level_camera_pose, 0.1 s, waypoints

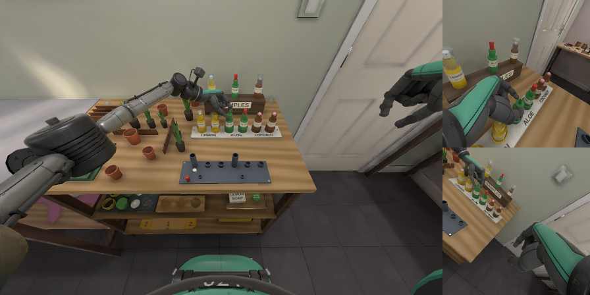R 370 192 259, 0 100 0, -18 0 98, 10, tips 15 29 125, 15 65 125, 6 43 74, -10 40 66, -21 39 59. L 29 364 512, 62 70 -35, -49 1 -87, 11, tips 14 -29 124, 15 -66 125, 6 -44 68, -10 -41 60, -22 -41 55. Base. Head 0 42. Camera 463, 0 75 66, 100 0 0
R592548315500600500482500598010t500500500i500500500m500500500r500500500l500500500 L507591378562570465451501413011t500500500i500500500m500500500r500500500l500500500 B500500500 E500500

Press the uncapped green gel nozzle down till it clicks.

Ri500499500r500499500 L507587378562570465451501413016t500504500i500498500m500500502r500501503l500501503 E500498
